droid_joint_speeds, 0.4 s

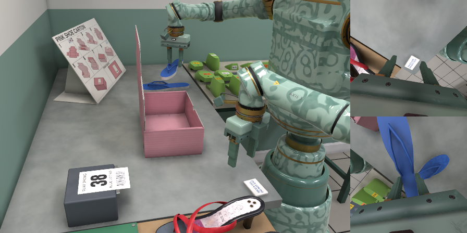R joints 65 65 -58 111 119 -120 22, 436 -342 148, -1 -1 -100, 88 -48 -1, 34. L joints 56 59 -62 126 106 -115 36, 378 256 90, 0 0 -100, -90 -44 0, 62. Torso joints 322. Base. Camera 681 825 534, -19 -86 -47, -98 20 3

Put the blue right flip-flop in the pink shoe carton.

[0.30, -0.76, -0.33, -0.19, 0.08, -0.25, 0.26, 0.75, -0.33, 0.32, 0.11, 0.22, -0.24, 0.30, -0.88, 0.43, 0.000, 0.000, 0.000, 0.000]
